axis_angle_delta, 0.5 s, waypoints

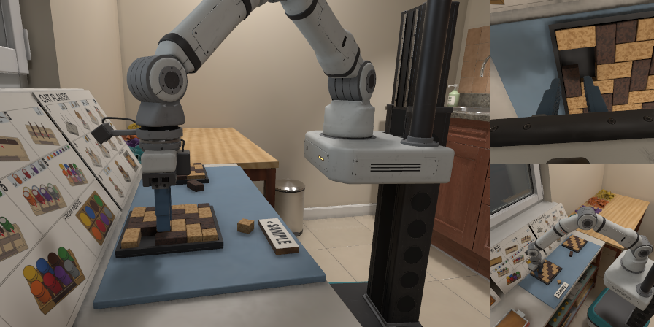R 534 443 64, 0 0 -100, 11 -99 0, 31. Camera 432 945 278, -6 -97 -23, -100 6 1

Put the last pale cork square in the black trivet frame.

position: -13.1 -5.7 0.1; rotation: -0.01 0.00 -1.00 31.7
